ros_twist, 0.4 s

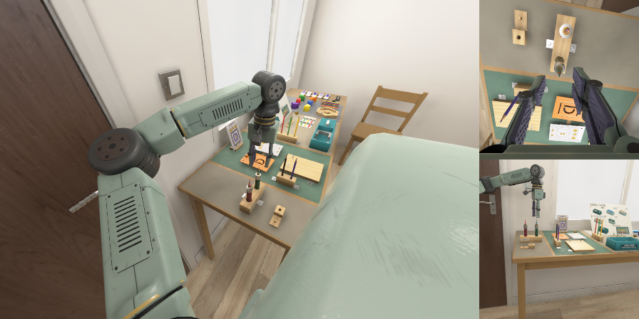R 457 -445 183, 0 0 -100, 94 35 0, 40. Base. Camera 213 -64 552, 52 -58 -63, -75 -67 0

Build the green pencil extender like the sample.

twist: {linear: {x: 0.000, y: 0.000, z: 0.163}, angular: {x: 0.00, y: 0.00, z: 0.00}}
gripper: {position: 0.065}
cmd_vel: {linear: {x: 0.000, y: 0.000}, angular: {z: 0.000}}
